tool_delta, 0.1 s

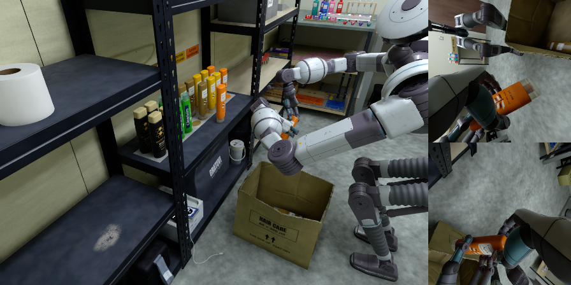R 456 784 1422, 3 63 -77, 57 63 54, 32, tips 23 33 152, 29 86 154, 6 85 154. L 415 839 1379, 41 69 60, -76 -10 64, 69, tips 22 -13 153, 30 -103 155, 7 -103 155. Base. Camera 1339, 0 55 83, 100 0 0

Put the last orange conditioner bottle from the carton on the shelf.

R499499499500500500485t501530490i500480494m500490497 L500500500500500500505t500502500i499498500m499498500 B500500500
